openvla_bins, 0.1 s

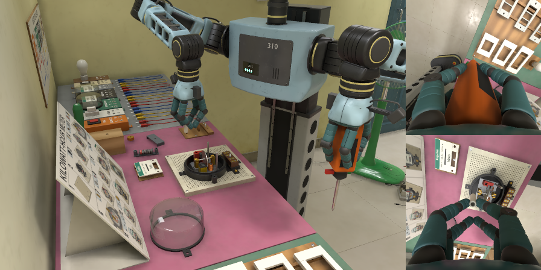R -40 -36 1011, 0 89 45, 82 -26 51, 7, tips 18 -12 130, 19 11 130, -19 7 129, -19 -7 129. L 284 42 697, 1 90 44, -72 32 -62, 19, tips 19 17 130, 19 -18 130, -19 -17 130, -19 17 130. Base. Camera 612, -1 -89 -45

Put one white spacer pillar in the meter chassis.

143 136 129 128 128 128 0 128 128 128 128 128 128 128 128 128 128 128 128 128 128 128 128 128 128 10 128 128 128 128 128 128 128 128 128 128 128 128 128 128 128
